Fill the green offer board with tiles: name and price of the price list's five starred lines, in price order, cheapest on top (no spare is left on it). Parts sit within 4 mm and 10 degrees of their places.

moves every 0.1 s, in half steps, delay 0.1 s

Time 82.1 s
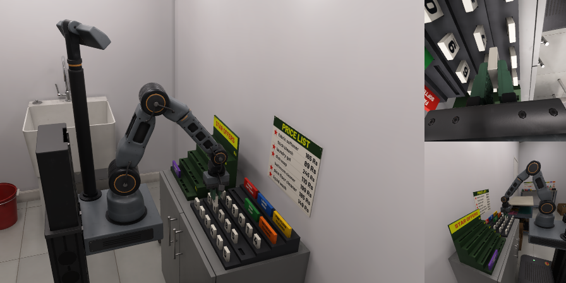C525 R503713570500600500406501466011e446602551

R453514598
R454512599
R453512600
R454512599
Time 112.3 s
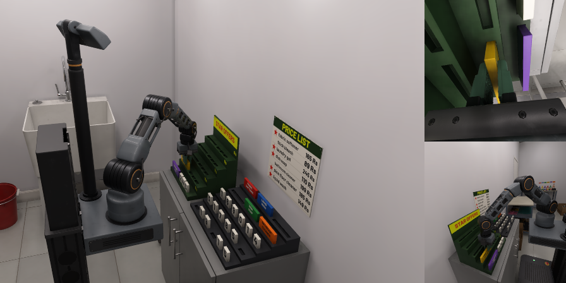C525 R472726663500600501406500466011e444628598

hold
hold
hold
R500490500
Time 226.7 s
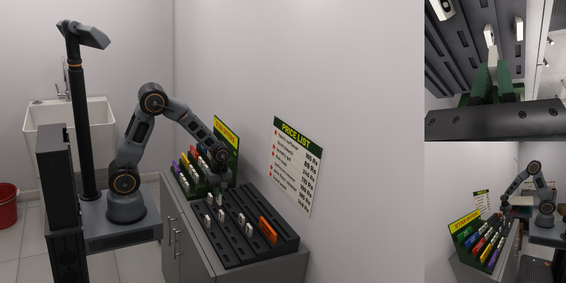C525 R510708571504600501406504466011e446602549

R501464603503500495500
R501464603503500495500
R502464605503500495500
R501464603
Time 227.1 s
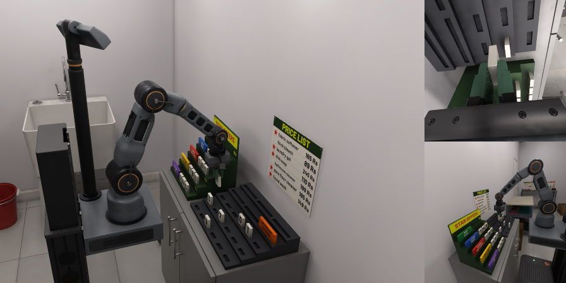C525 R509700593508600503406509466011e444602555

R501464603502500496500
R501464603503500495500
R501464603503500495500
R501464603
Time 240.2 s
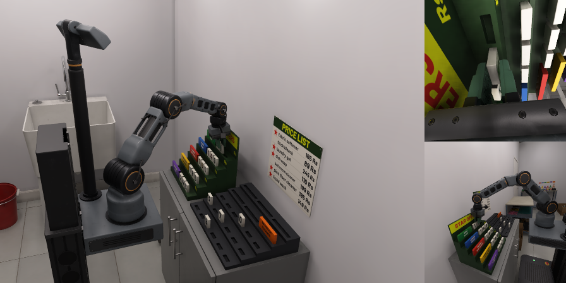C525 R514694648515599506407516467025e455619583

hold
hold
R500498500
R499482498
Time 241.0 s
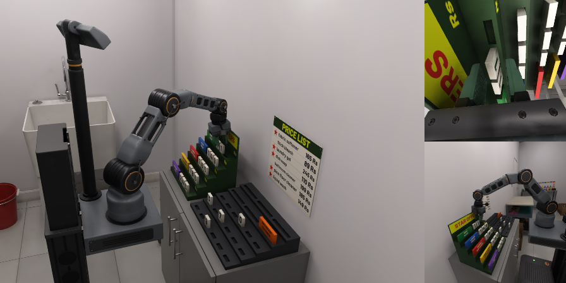C525 R515689641514599506407516467031e453615578

R505516400500500503500
R504524395498500504500
R505526394497500505500
R508528394497500505500
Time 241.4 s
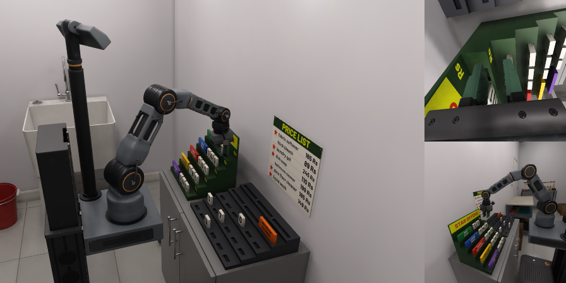C525 R516694616511599505407512466025e450608566

R511528397497500505500
R514530397497500508500
R518530396497500508500
R522528398497500505500
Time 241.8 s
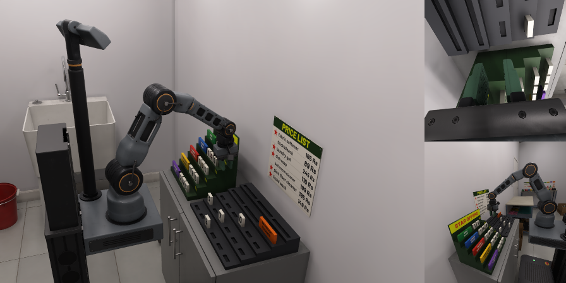C525 R520701593506600503406507466025e452606559

R525528401497500505500
R530528401497500505500
R533530401497500505500
R534534403497500505500
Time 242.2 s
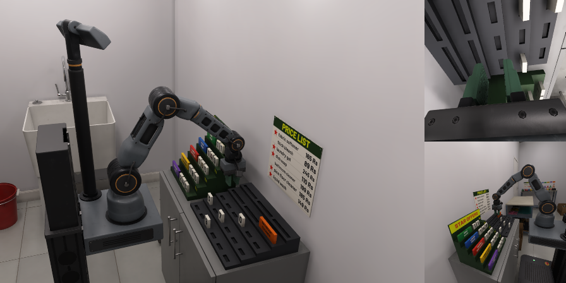C525 R526706574502600502406503466025e458608552

R534538406
R532548416498502501500
R527556428498500501500
R518554454
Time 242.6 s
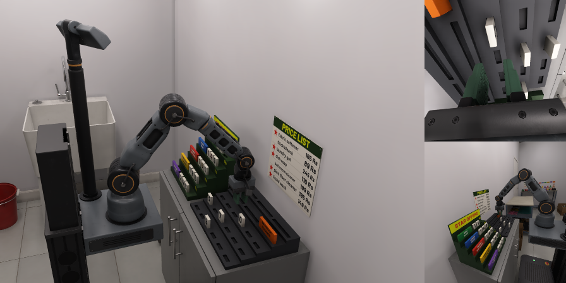C525 R533717555500600501406500466025e467613546

R508544482
R500524497
hold
hold
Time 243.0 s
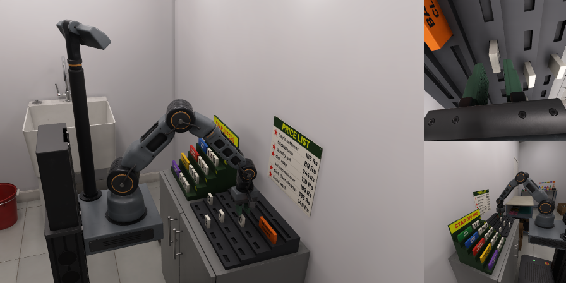C525 R534723553500600501406500466025e470616546

hold
R500514500
R500526500
R500530500
R500526500
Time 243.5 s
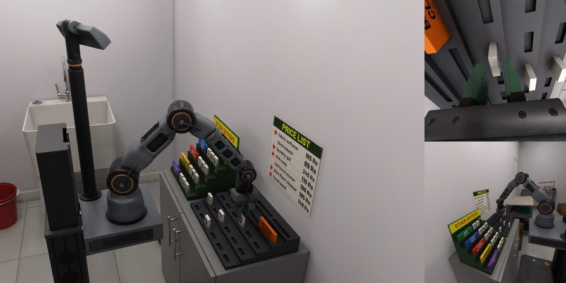C525 R534726553500600501406500466025e473618546

R500516500
hold
hold
R500498500500500500475
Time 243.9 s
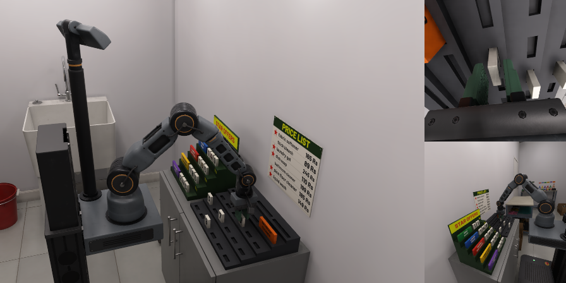C525 R534729553500600501406500466025e474619546

hold
hold
hold
hold
hold
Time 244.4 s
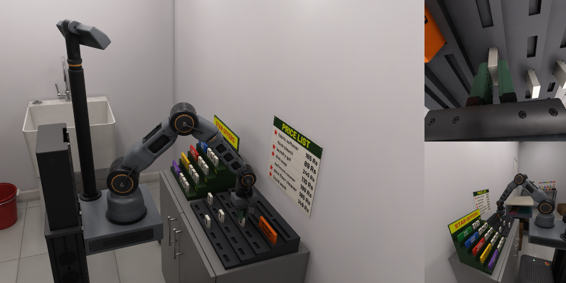C525 R534729553500600501406500466011e474619546

hold
hold
R498480501
R498458507
R494438527
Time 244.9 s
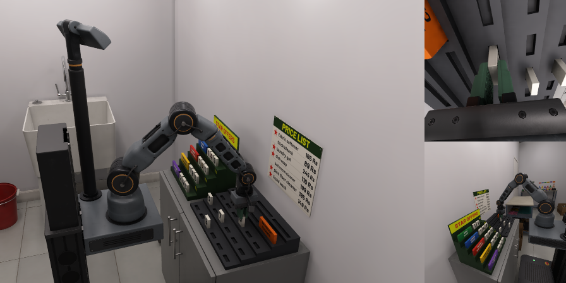C525 R534723554500600501406500466011e471617546

R490430552
R485434574500500497500
R482442588502500496500
R480450595503500495500
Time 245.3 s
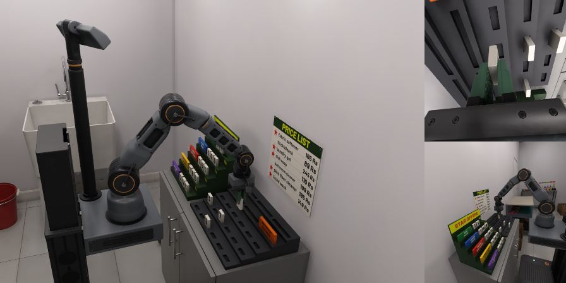C525 R530710568502600501406502466011e462610551

R481454599503500495500
R481458599503502495500
R482458601505500493500
R482456601503500492500
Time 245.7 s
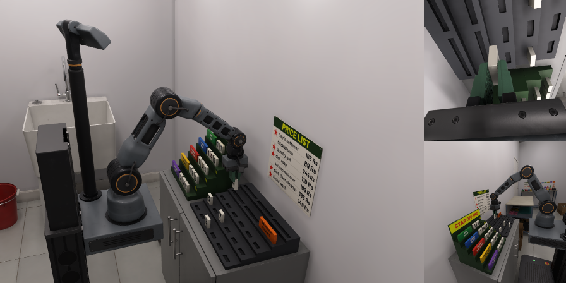C525 R525699593508600503406509466011e455608558

R481458599502500493500
R481458599503500495500
R481458599503500495500
R482460601503500495500
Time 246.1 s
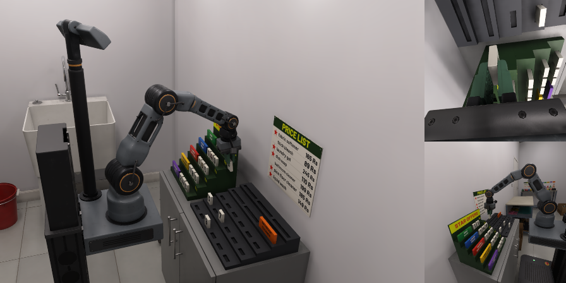C525 R521690615513599505407514467011e452608564

R482464601503500495500
R485478598
R489494590
R495516561
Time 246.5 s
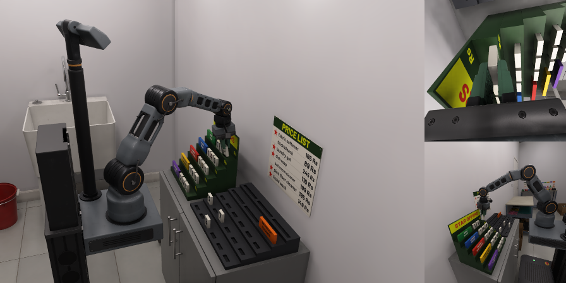C525 R518686634514599506407515467011e452612574

R501530528
R502522509
hold
hold
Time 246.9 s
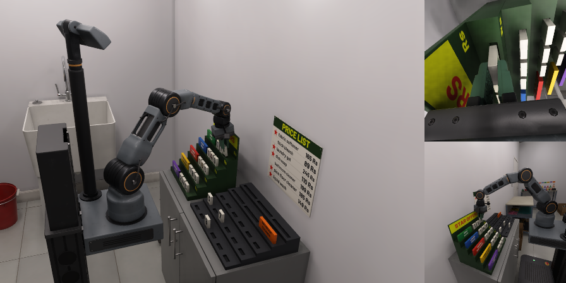C525 R518690638514599506407516467011e454615577

hold
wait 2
R502502499
R502506499
R500508500
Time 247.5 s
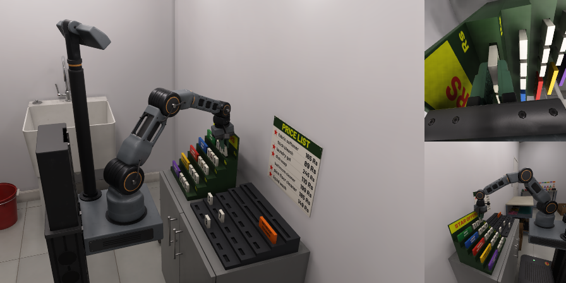C525 R518691638514599506407516467011e454615577

R500510500
R500510500
R500510500
R500510500
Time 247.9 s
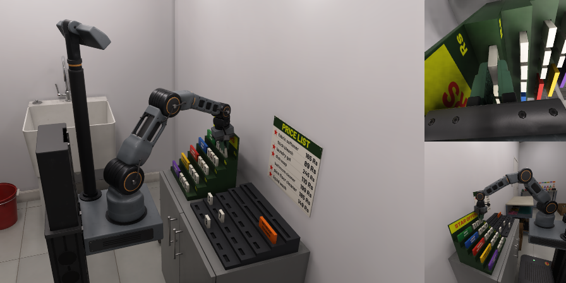C525 R518693638514599506407516467011e454615577

R500508500
R500506500
hold
R500502500500500500500
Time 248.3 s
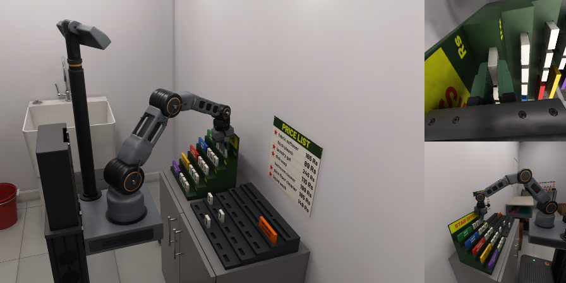C525 R518694638515599506407516467011e455616577

hold
hold
R500500500500500500520
hold
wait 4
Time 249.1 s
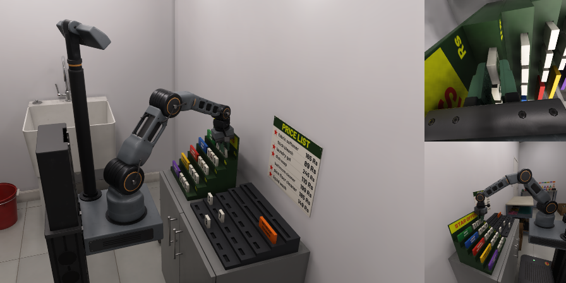C525 R518694638515599506407516467030e455616577

hold
R500500500
R500490500
R500472500
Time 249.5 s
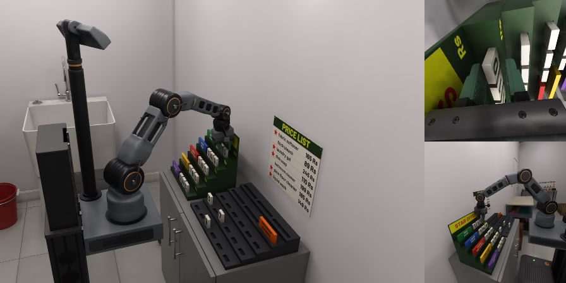C525 R518694638515599506407516467031e455616577

R494458490
R482450473
R466456450500500503500
R449472427498500507500
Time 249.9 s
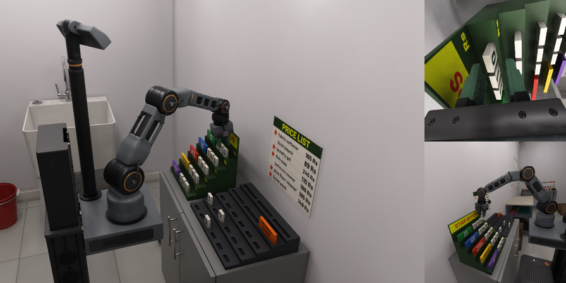C525 R514684632514599506407515467031e449610571

R440488414497500508540
R438496411495500510540
R436502410494500511540
R438508408495500510540
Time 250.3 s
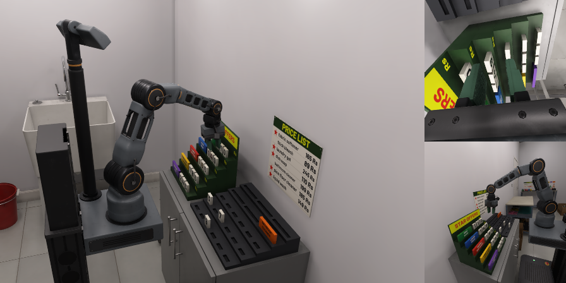C525 R499683610507600503406508466040e438601558

R438508411497500508540
R436508410495500510540
R444508419495500510540
R457506436498500507532
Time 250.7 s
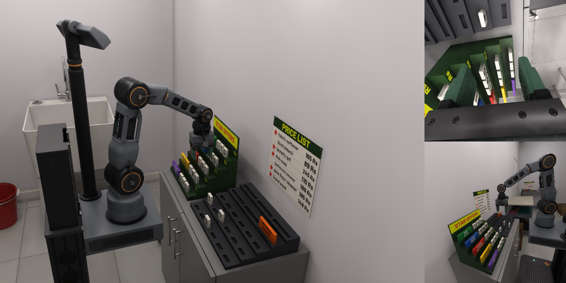C525 R488684594502600501406502466071e426597546

R473504460498500504500
R487502482
hold
hold
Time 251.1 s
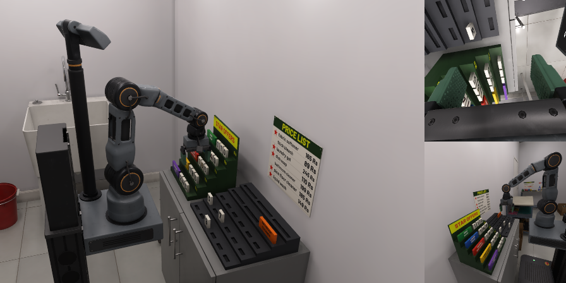C525 R485684589500600500406500466094e423597543

hold
hold
hold
hold
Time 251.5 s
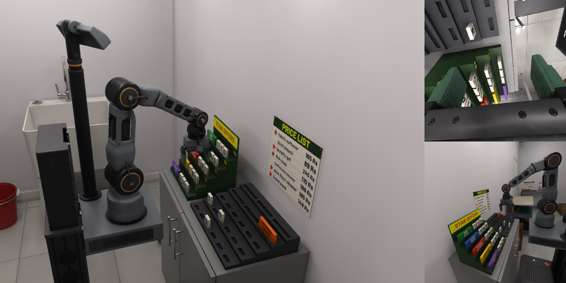C525 R485684589500600500406500466094e423597543

hold
hold
hold
hold
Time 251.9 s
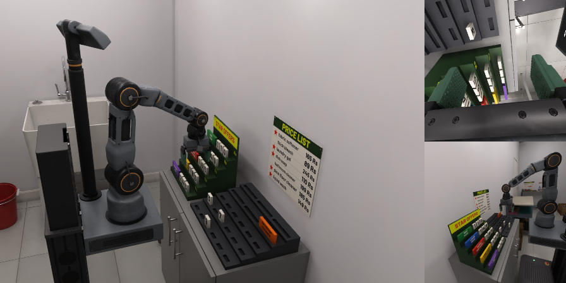C525 R485684589500600500406500466094e423597543

done
